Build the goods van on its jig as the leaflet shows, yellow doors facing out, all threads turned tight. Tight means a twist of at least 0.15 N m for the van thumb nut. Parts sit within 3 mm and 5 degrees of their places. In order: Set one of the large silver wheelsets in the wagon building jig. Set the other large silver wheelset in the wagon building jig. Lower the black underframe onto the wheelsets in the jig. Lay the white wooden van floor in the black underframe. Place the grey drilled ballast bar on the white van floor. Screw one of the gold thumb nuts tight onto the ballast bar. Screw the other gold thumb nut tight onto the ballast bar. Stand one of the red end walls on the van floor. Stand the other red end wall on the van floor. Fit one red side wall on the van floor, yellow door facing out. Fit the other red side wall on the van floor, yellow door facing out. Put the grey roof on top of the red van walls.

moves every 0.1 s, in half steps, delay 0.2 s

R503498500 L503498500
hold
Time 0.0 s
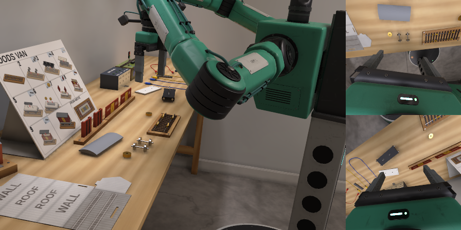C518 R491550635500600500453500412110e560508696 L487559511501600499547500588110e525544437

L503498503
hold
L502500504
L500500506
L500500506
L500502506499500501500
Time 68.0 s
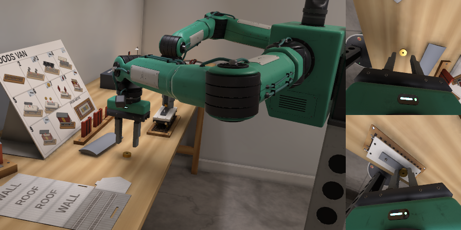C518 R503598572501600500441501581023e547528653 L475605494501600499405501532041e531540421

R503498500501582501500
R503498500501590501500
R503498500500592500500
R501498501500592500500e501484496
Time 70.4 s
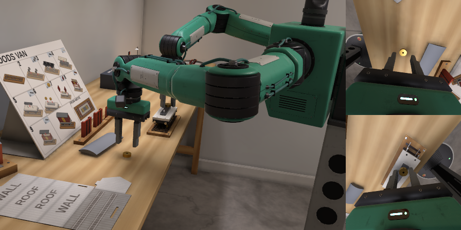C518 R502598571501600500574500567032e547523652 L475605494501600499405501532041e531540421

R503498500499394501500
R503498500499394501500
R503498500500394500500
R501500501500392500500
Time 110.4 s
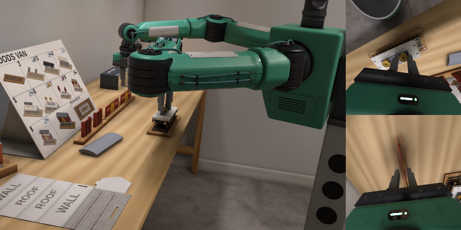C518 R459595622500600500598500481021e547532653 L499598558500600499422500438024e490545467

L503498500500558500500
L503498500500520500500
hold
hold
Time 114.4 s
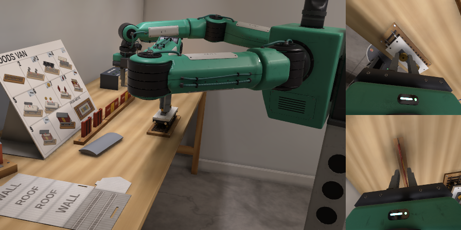C518 R459595622500600500598500481021e547530653 L499597558500600499478501598024e490545467

L503498500500606500500
L503498500500608500500
L503498500500608500500e499496504
L503498500500608500500
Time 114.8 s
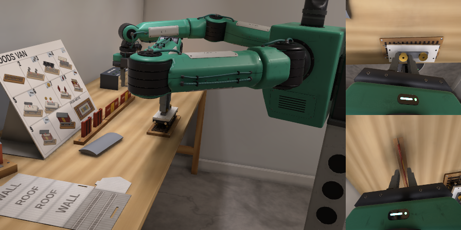C518 R459595622500600500598500481021e547531653 L499598558500600499557501582024e490546467

L503498500500608500500
L503498500500606500500e499496504
L503498500500606500500
L503498500500608500500
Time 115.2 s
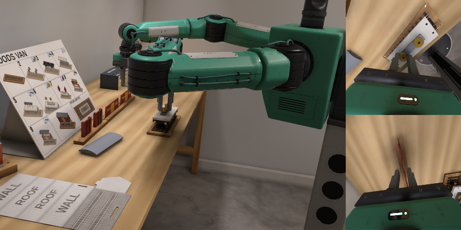C518 R459595622500600500598500481021e547532653 L499598558500600499599500513024e490545467

L503498500500608500500
L503498500500608500500e500496503
L503498500500606500500
L503498500501606501500
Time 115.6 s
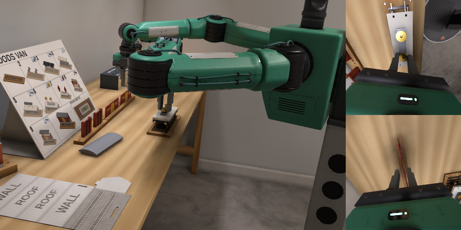C518 R459595622500600500598500481021e547531653 L499598558500600499577499436024e490545467

L503498500501608501500
L501498501500608500500e499498501
L501498501500608500500
L503498500500606500500
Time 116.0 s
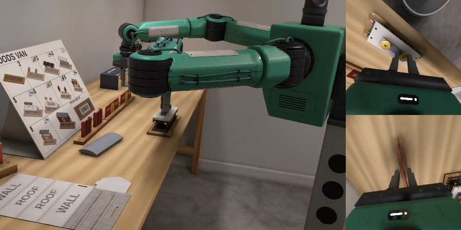C518 R459595622500600500598500481021e547531653 L500598558500600499516499401024e490545466

L503498500500608500500
L503498500500608500500e499494504
L503498500500606500500
L503496500500600500500
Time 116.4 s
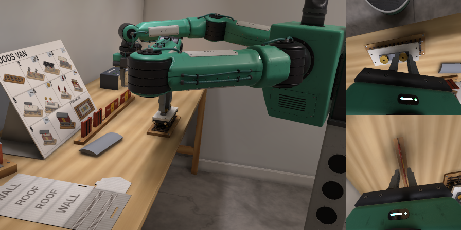C518 R459595622500600500598500481021e547531653 L499598558500600499430499429024e490544467

L503496500500562500500
L503498500500520500500
L503498500500504500500
hold
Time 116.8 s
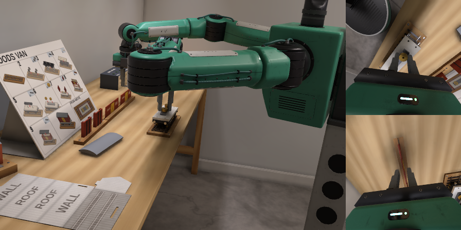C518 R459595622500600500598500481021e547531653 L499598558500600499402500479024e490544467

hold
L503498500500484500510
L503498500500464500508
L503498500500434500500
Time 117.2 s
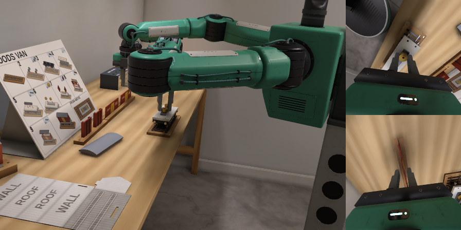C518 R459595622500600500598500481021e547531653 L499598558500600499403500478024e490544466

L503498503499406501500e497498503
L503498503499394501500
L504496501500394500500
L503498500500392500500e500500497
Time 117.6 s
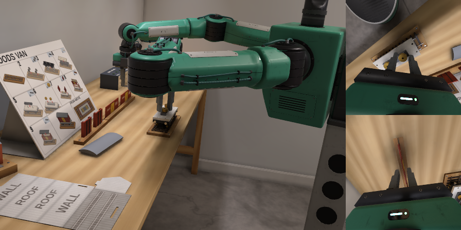C518 R459595622500600500598500481021e547531653 L499598558500600499430499428032e490544467

L503498500499394501500
L501498501499392501500
L501498501500392500500
L503498500500394500500e500498497
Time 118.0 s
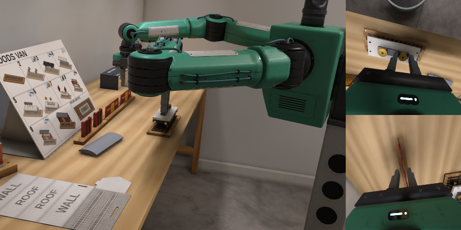C518 R459595622500600500598500481021e547531653 L500598558500600499505499400032e490545467

L503498500500392500500
L504498501499392501500
L504498501499392501500
L501498501500392500500e500502500
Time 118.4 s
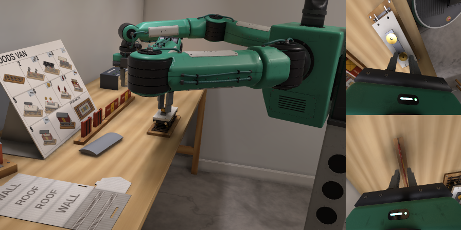C518 R459595622500600500598500481021e547531653 L499598558500600499577499437032e490545467

L503498500500394500500
L503498500500394500500
L503498500500394500500e500502503
L501498501499392501500
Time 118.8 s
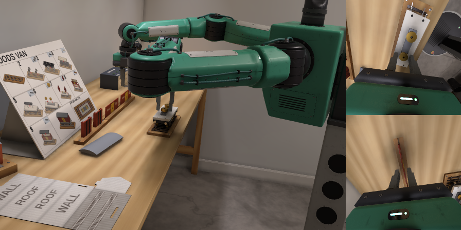C518 R459595622500600500598500481021e547531653 L500598558500600499599500514032e490545467

L503498500499392501500
L503498500500392500500e500498497
L503498500500394500500
L501498501500394500500
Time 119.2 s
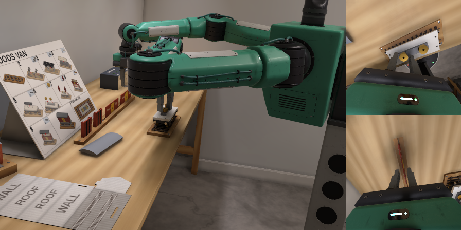C518 R459595622500600500598500481021e547531653 L500598558500600498556501583032e490545467

L503498503500392500500
L503498500500392500500e500502500
L503498500499394501500
L503496500499392501500
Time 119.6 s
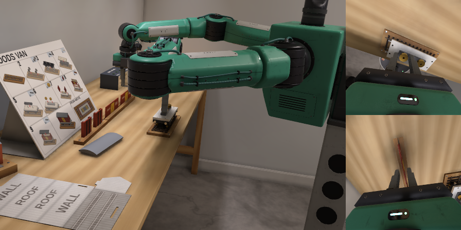C518 R459595622500600500598500481021e547531653 L499598558501600499478501597032e490546467

L504498501501402501487e500496503
L504500501501454501500
L503498500500514500500
L503498500500562500500
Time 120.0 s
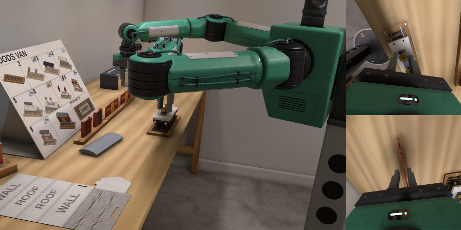C518 R459595622500600500598500481021e547531653 L499598558500600499419500558024e490545467

L503498500500592500500
L503498500500606500500
L501498501500604500500
L501498501500578500500e499496507
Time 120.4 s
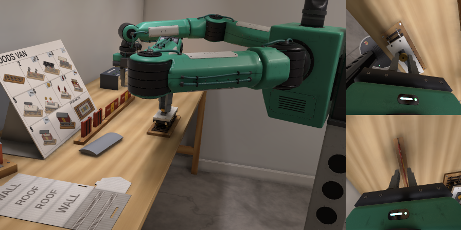C518 R459595622500600500598500481021e547531653 L499598558500600499458501591024e490546466

L503498500500550500500
L503498500500538500500
L503498500500536500500
L503498500500534500500
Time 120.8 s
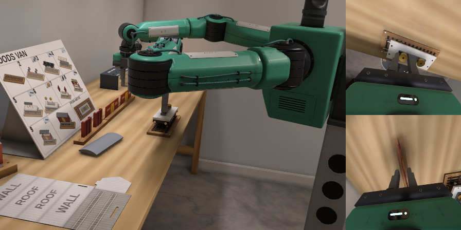C518 R459595622500600500598500481021e547531653 L499598558500600499511501599024e490545466

L503498500499540501500
L503498500499566501500
L503498500500592500500e500498500
L503498500500604500500
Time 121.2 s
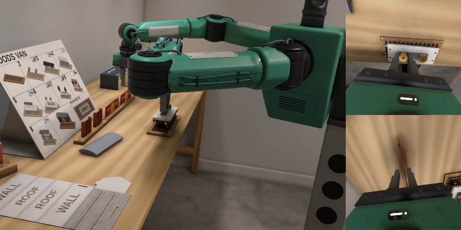C518 R459595622500600500598500481021e547531653 L499598559500600499535501594024e490546467

L503498500500608500500
L503498500500608500500e499498504
L503498500500608500500
L503498500500606500500
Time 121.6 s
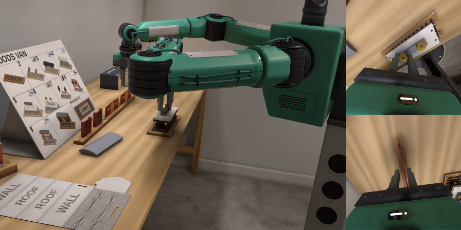C518 R459595622500600500598500481021e547531653 L499598559500600499590500543024e490545466

L501498501500606500500e499498504
L501498501499606501500
L503498500500602500500
L503498500500578500500
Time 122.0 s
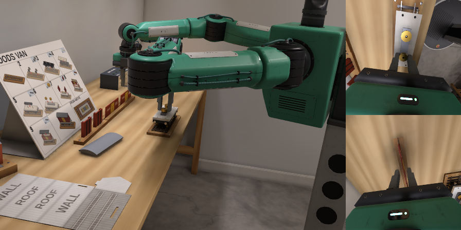C518 R459595622500600500598500481021e547531653 L499598558501600499593499463024e490545467

L503498500500550500500
L503498500500538500500e499494501
L503498500500536500500
L503498500500534500500
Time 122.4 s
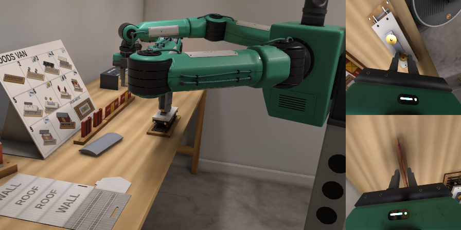C518 R459595622500600500598500481021e547531653 L499598558500600499553499415024e490544467

L503498500500540500500
L503498500500566500500
L503498500500592500500
L503498500500604500500e499496504
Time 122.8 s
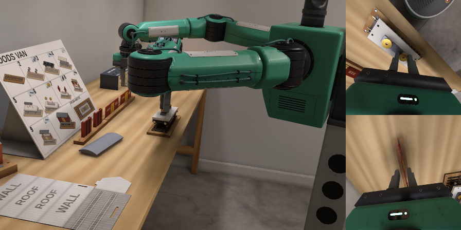C518 R459595622500600500598500481021e547531653 L499598558500600499530499404024e490544467

L503498500500602500500
L503498500500576500500
L503498500500550500500
L503498500500538500500
